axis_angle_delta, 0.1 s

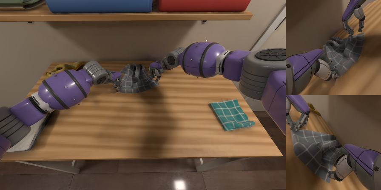R 666 -69 837, 1 1 -100, 82 58 1, 22, tips 15 28 124, 21 65 125, 4 66 125, -12 66 121. L 594 135 833, 2 0 -100, -97 25 -2, 0, tips 15 -41 124, 22 -52 126, 5 -49 124, -13 -47 122. Base. Head 0 52. Camera 158 0 1317, 62 0 -78, 0 -100 0

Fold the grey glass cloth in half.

right position: 0.0 0.0 -0.4; gripper: 2.2; thumb: 0.0 0.0 0.0; index: 0.0 0.0 0.0; middle: 0.0 0.0 -0.1; ring: 0.0 0.0 0.0
left position: 0.0 0.0 0.0; thumb: 0.4 -2.9 -1.4; index: -0.4 2.0 -0.9; middle: 0.0 0.6 -0.4; ring: 0.0 0.0 0.0
base: 0.0 0.0 0.0
